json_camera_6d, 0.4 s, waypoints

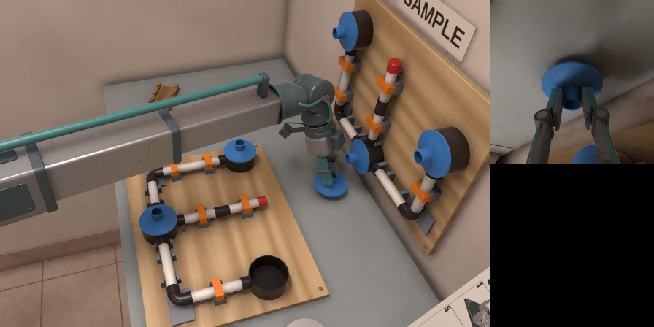R 203 27 1037, 27 77 58, 48 -63 61, 23. Base. Camera 1662, 1 -69 -72
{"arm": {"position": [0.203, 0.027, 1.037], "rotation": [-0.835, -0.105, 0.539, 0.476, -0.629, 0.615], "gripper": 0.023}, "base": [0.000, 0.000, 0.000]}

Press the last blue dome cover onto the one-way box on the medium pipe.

{"arm": {"position": [0.118, 0.098, 0.913], "rotation": [-0.835, -0.105, 0.540, 0.476, -0.629, 0.614], "gripper": 0.014}, "base": [0.000, 0.000, 0.000]}
